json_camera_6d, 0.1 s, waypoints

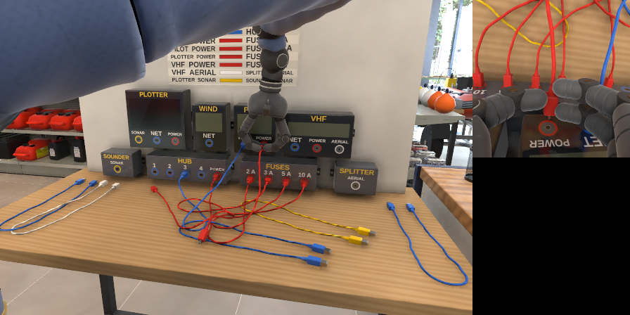R 74 -22 1013, -10 91 40, -98 -17 14, 6, tips 0 -16 159, 15 11 159, -15 15 160. Base. Camera 413, 0 -96 -28
{"arm": {"position": [0.074, -0.022, 1.013], "rotation": [-0.191, 0.375, -0.907, -0.977, -0.166, 0.137], "gripper": 0.006, "thumb": [0.000, -0.016, 0.159], "index": [0.015, 0.011, 0.159], "middle": [-0.015, 0.015, 0.160]}, "base": [0.000, 0.000, 0.000]}

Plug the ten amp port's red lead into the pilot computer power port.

{"arm": {"position": [0.074, -0.025, 1.023], "rotation": [-0.192, 0.377, -0.906, -0.976, -0.166, 0.138], "gripper": 0.000, "thumb": [0.000, 0.007, 0.142], "index": [0.015, -0.005, 0.149], "middle": [-0.015, -0.005, 0.149]}, "base": [0.000, 0.000, 0.000]}
